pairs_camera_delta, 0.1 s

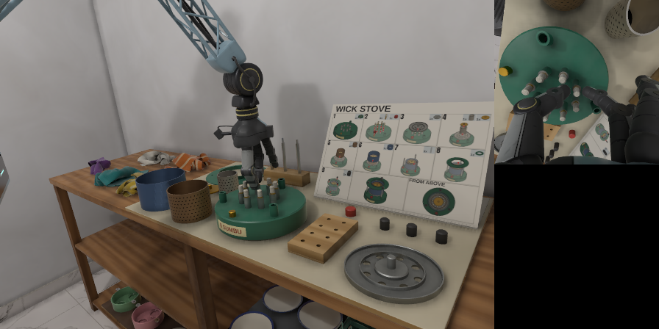R 26 39 920, 13 93 33, 31 -36 88, 21, tips 0 -24 176, 30 109 169, 0 21 178, -30 110 169. Camera 419, -12 -95 -28

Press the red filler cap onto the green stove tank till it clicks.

position x=+0 y=-4 z=-1 grip=+1 index index_x=+0 index_y=+13 index_z=-9 middle middle_x=+0 middle_y=+1 middle_z=+0 ring ring_x=+0 ring_y=+11 ring_z=-9
